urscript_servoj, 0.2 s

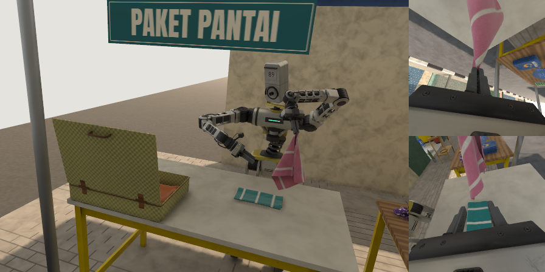R joints 81 45 -86 87 139 -57 -72, 482 -62 251, -8 86 -50, 100 9 0, 49. L joints 140 28 -110 107 93 -91 -80, 466 144 439, 57 31 -76, -48 87 -1, 3. Torso joints 453. Base. Camera 1986 142 808, -91 -30 -28, -33 94 6
servoj([1.4096, 0.7883, -1.4987, 1.5235, 2.4274, -1.0002, -1.2595]) # right
rq_move(142) # right
servoj([2.4456, 0.4820, -1.9283, 1.8633, 1.6286, -1.5806, -1.4010]) # left
rq_move(248) # left
set_torso([0.453])
set_base([0.000, 0.000, 0.0000])

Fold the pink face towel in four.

servoj([2.4512, 0.5328, -1.9170, 1.9409, 1.5589, -1.5276, -1.4665]) # left
rq_move(251) # left
set_base([0.000, 0.000, -0.0005])
